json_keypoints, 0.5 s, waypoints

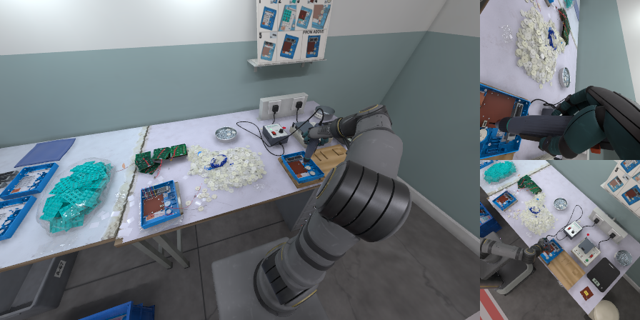R 401 -282 180, 39 -33 -86, 64 77 0, 30, tips 14 15 105, 20 58 105, 5 58 105. Base. Head -17 45. Camera 17 134 573, 68 -21 -71, -29 -96 0
{"arm": {"points": [354.7, -242.8, 283.9, 385.0, -301.2, 180.5, 417.1, -262.6, 180.3], "thumb": [14.3, 14.9, 104.7], "index": [19.7, 57.7, 105.3], "middle": [5.0, 57.6, 105.1]}, "base": [0.0, 0.0, 0.000], "head": [-0.298, 0.787]}

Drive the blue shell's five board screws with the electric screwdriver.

{"arm": {"points": [354.7, -243.0, 297.4, 390.3, -293.9, 193.3, 412.6, -267.1, 193.6], "thumb": [17.0, 44.2, 95.6], "index": [17.6, 43.2, 100.3], "middle": [4.8, 44.8, 99.9]}}
